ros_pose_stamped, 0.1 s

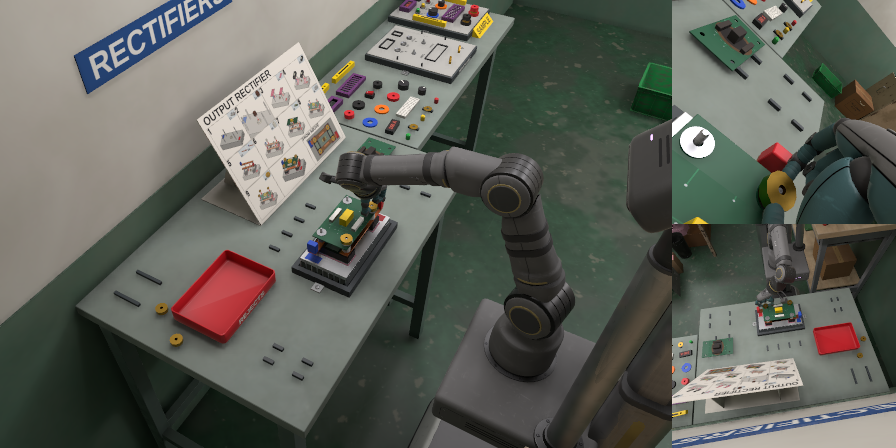R 471 -116 101, 1 2 -100, -14 -99 -2, 11, tips 13 22 91, 15 55 92, 5 38 53. Base. Camera 65 777 1032, 35 -62 -71, -87 -49 0
pose: {position: {x: 0.4708, y: -0.1159, z: 0.1013}, orientation: {x: -0.997, y: 0.070, z: -0.006, w: 0.008}}
gripper: {position: 0.0114}
thumb: {thumb_x: 0.0131, thumb_y: 0.0223, thumb_z: 0.0910}
index: {index_x: 0.0149, index_y: 0.0550, index_z: 0.0920}
middle: {middle_x: 0.0054, middle_y: 0.0376, middle_z: 0.0528}
base: {forward: 0.0000, left: 0.0000, turn_left: 0.000}

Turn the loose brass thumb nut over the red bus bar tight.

pose: {position: {x: 0.4715, y: -0.1151, z: 0.1020}, orientation: {x: -0.961, y: 0.276, z: -0.004, w: 0.004}}
gripper: {position: 0.0000}
thumb: {thumb_x: 0.0169, thumb_y: 0.0409, thumb_z: 0.0812}
index: {index_x: 0.0182, index_y: 0.0362, index_z: 0.0807}
middle: {middle_x: 0.0054, middle_y: 0.0376, middle_z: 0.0527}
base: {forward: -0.0001, left: 0.0000, turn_left: 0.000}
